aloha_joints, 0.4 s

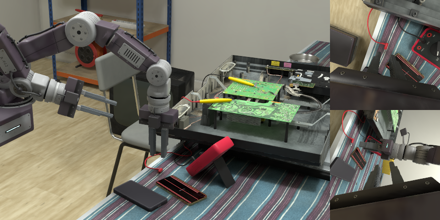R joints -65 34 121 39 -51 54, 408 243 238, 79 52 -32, 6 44 89, 26. L joints 19 54 71 0 55 -99, 511 345 81, 0 0 -100, 99 17 0, 25. Torso joints 609. Camera 1307 -957 866, -47 79 -39, 86 52 1
[0.332, 0.937, 1.235, -0.005, 0.967, -1.728, 0.22, -1.126, 0.592, 2.111, 0.682, -0.890, 0.942, 0.24, 0.609]

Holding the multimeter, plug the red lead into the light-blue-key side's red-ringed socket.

[0.332, 0.927, 1.229, -0.005, 0.983, -1.728, 0.22, -1.126, 0.573, 2.112, 0.691, -0.876, 0.927, 0.24, 0.566]
